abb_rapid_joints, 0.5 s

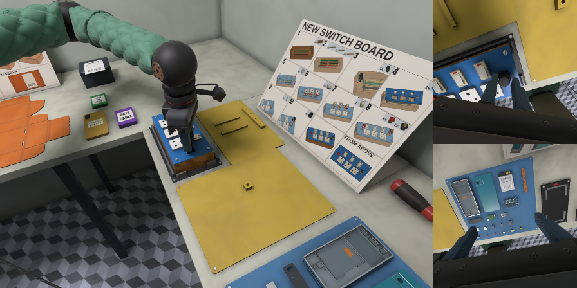R joints 93 60 -83 113 -85 98 -126, 703 -315 233, 0 0 -100, 0 -100 0, 110. L joints 77 59 -84 131 -99 90 -140, 573 220 75, 0 0 -100, -54 -84 0, 25. Torso joints 613. Base. Camera 459 -242 489, 28 69 -67, 90 -42 -6
T_ROB_R: MoveAbsJ [92.6,59.9,-83.1,113.5,-85.4,97.6,-126.0], vmax, fine, tool0;
T_ROB_R: g_MoveTo 110.0;
T_ROB_L: MoveAbsJ [77.0,58.6,-84.3,131.1,-99.0,90.2,-140.2], vmax, fine, tool0;
T_ROB_L: g_MoveTo 25.4;
Set_torso [612.7];
Set_base [0.0,0.0,0.0];

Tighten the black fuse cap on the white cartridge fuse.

T_ROB_L: MoveAbsJ [75.3,58.5,-82.3,131.1,-99.5,91.2,-76.0], vmax, fine, tool0;
